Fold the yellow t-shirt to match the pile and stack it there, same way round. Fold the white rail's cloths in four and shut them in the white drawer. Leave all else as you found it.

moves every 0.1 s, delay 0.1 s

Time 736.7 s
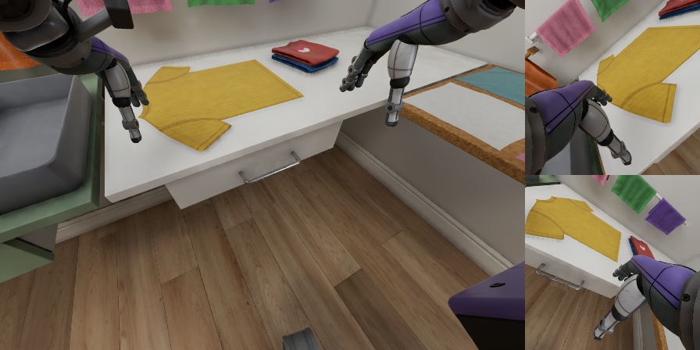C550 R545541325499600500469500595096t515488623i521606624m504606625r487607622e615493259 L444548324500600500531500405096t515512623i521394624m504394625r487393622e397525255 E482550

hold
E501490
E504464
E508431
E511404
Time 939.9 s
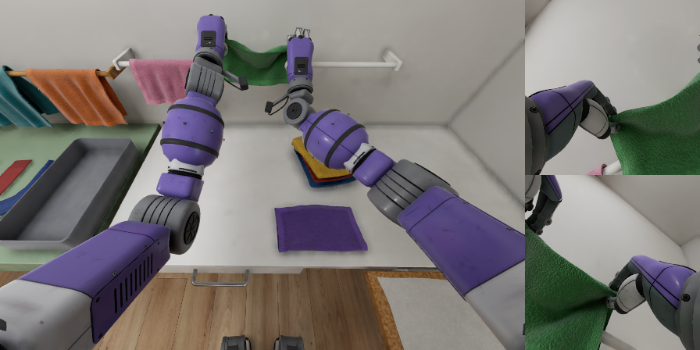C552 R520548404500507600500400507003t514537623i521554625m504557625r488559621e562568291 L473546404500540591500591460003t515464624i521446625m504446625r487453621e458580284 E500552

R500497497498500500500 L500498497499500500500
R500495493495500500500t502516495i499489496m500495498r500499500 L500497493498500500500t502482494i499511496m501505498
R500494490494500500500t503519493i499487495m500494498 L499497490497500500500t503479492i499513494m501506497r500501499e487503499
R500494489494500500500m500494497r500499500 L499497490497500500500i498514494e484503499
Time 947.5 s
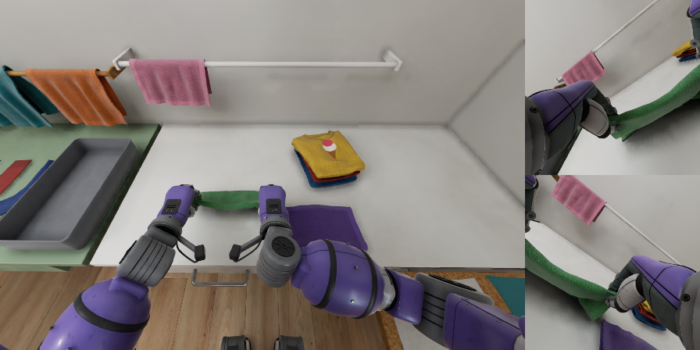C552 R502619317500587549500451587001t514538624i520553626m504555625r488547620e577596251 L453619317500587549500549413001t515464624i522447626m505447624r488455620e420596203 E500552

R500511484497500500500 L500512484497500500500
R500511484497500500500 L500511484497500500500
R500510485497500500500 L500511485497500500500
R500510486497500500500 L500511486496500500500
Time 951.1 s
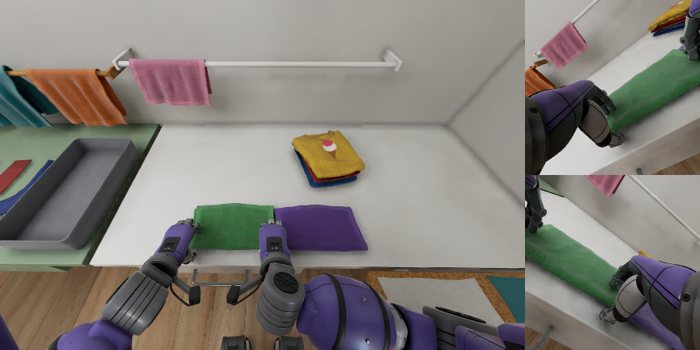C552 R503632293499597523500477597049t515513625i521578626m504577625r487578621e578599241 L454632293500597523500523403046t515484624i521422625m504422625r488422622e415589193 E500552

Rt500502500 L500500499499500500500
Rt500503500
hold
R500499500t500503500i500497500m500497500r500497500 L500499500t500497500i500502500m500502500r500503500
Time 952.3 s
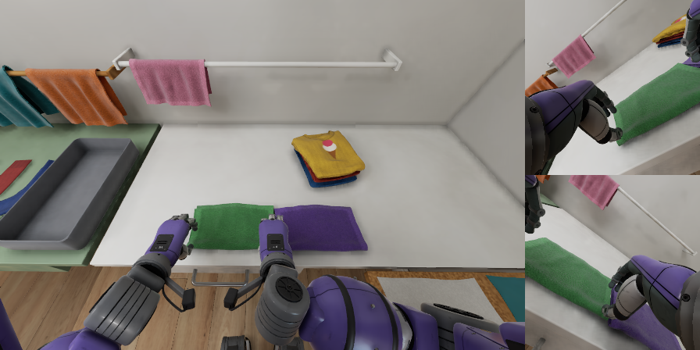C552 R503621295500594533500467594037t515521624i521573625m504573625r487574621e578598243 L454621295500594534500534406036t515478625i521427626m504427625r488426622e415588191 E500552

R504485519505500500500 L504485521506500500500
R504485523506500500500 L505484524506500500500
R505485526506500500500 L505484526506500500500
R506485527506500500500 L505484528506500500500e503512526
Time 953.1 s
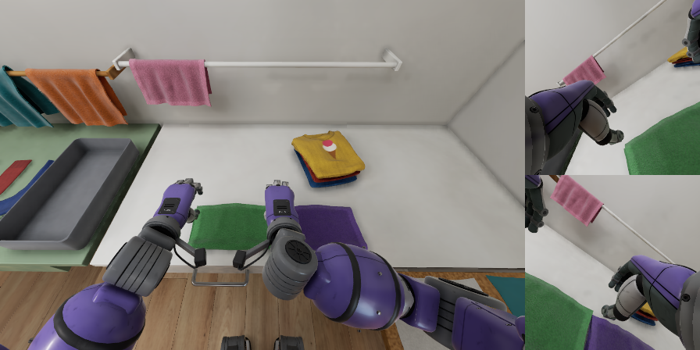C552 R507608314500588548499452588037t515521624i521573625m504573625r487574621e580594253 L458607315500588548500548412038t515480624i521427625m504427625r488426622e420598210 E500552

R506478522506500500500e505491513 L507477523505500500500
R507477522506500500500e504492512 L508476522505500500500
R507476522507500500500e505491512 L508476522505500500500
R507477522507500500500e505491512 L508475523505500500500
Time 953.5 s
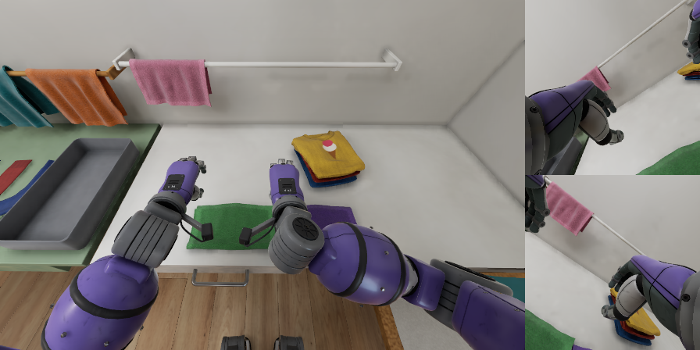C552 R510597325500582557499443582037t515521624i521573625m504573625r487574621e582590259 L461595326500584555500555416038t515480624i521427625m504427625r488426622e423601222 E500552

R507475523507500501500e505490512 L509474524505500500500
R507477523507500501500e505491511 L509475523504500500500
R508476523507500500500e505490511 L509475523505500500500
R508477523507500500500e504490511 L509475523505500500500
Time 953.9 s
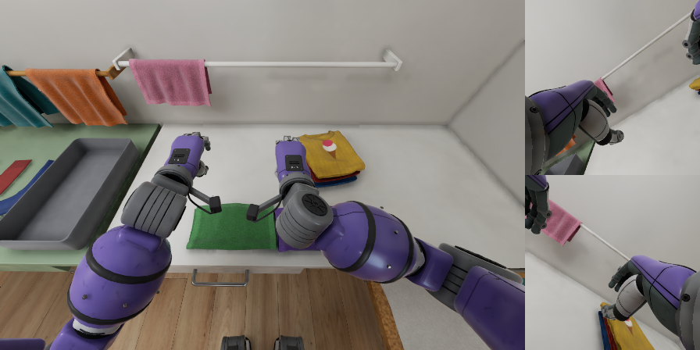C552 R512587334499576564500436576037t515521624i521573625m504573625r487574621e584586264 L465585335500580560500560420038t515480624i521427625m504427625r488426622e428602237 E500552

R507476523507500500500e504490511 L508476523505500500500
R506478523507500500500e503490510 L507476524505500500500
R506479523507500500500 L506477524505501500500
R506479524506500500500 L506478524505501499500
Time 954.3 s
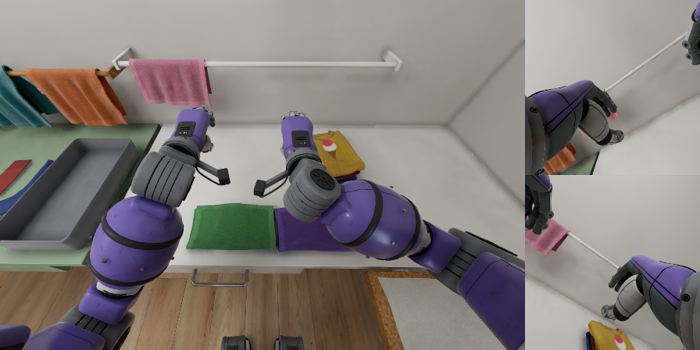C552 R515577344500570572500428570037t515521624i521573625m504573625r487574621e586582269 L468575346500576565500565424038t515480624i521427625m504427625r488426622e432600249 E500552

R505480524505500500500 L505480524504500499500
R505480524506500500500 L505480525504500500500
R505481524506500500500 L505480525505500500500
R504483523505500500500e500490510 L505481524505500500500
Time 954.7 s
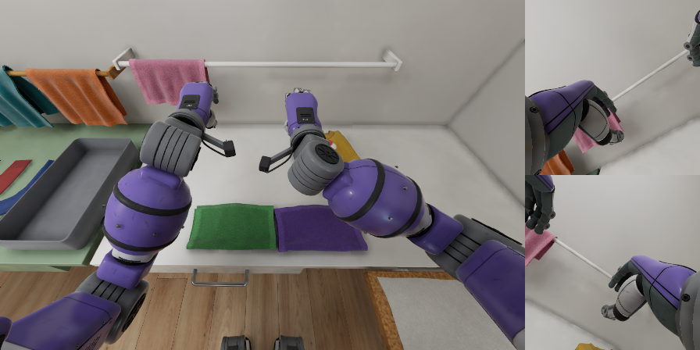C552 R518568356500563578500422563037t515521624i521573625m504573625r487574621e585578273 L471565358500571570500570429038t515480624i521427625m504427625r488426622e436596260 E500552

R504483523505500501500e500489511 L505482523504500500500
R505484522505500500500 L505483523504500500500
R505485522505500500500 L505484522504500500500e504489519
R504484521505500500500 L504484521504500500500e497486520
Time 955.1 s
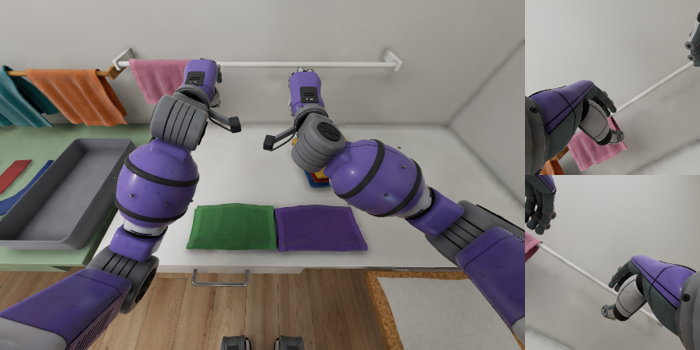C552 R520561365500558582500418558037t515521624i521573625m504573625r487574621e585574277 L473558367500567574500574433038t515480624i521427625m504427625r488426622e439592269 E500552

R503486520504500500500 L503485521504500500500e493485519
R503487519504500500500 L503486521504500500500e497486517
R504488518504500500500 L503487519503500500500
R504489517504500500500 L504488517503500500500
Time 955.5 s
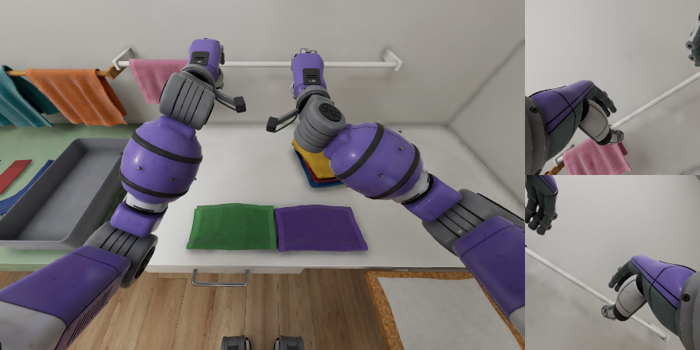C552 R521555373500553585500415553037t515521624i521573625m504573625r487574621e583571280 L474552376500563577500577437038t515480624i521427625m504427625r488426622e438586276 E500552

R503490516503500500500 L504489516503500500500
R502491515503500500500 L503490515503500500500e498489512
R502491514503500500500 L502491514503500500500e492486512
R502493512 L501492513e495488510
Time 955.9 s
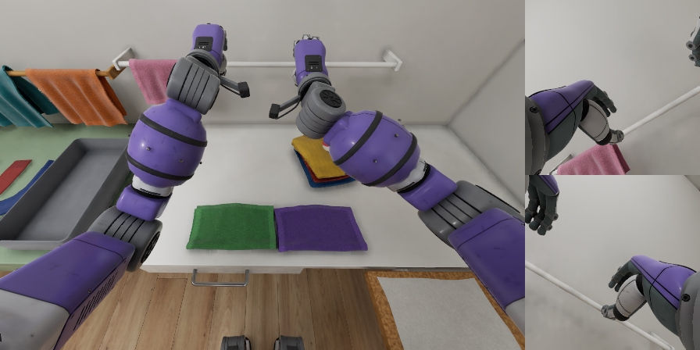C552 R522551380500549587500413549037t515521624i521573625m504573625r487574621e581569283 L476547382500560580500580440038t515480624i521427625m504427625r488426622e438581281 E500552

R502495507502500501500 L501495507
hold
R500500500500500500500
L500500500
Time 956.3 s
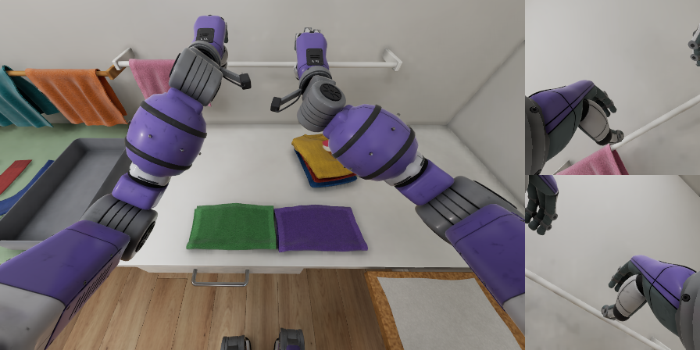C552 R523549383500547588500412547037t515521624i521573625m504573625r487574621e581569283 L476545385500559581500581441038t515480624i521427625m504427625r488426622e438580283 E500552

hold
hold
B500502500
B500506500
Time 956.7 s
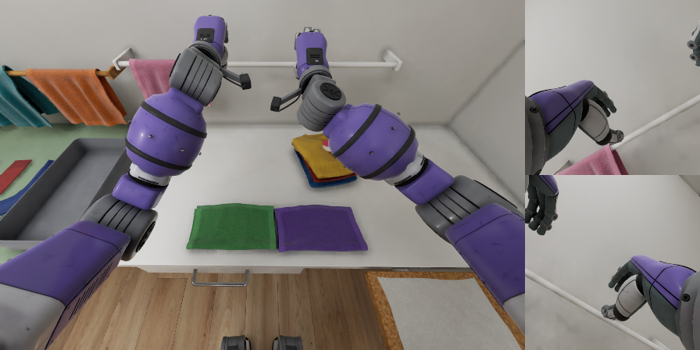C552 R523549383500547588500412547037t515521624i521573625m504573625r487574621e581569284 L476546385500559581500581441038t515480624i521427625m504427625r488426622e437580283 E500552

B500510500
B500515500
B501519500
B501523500
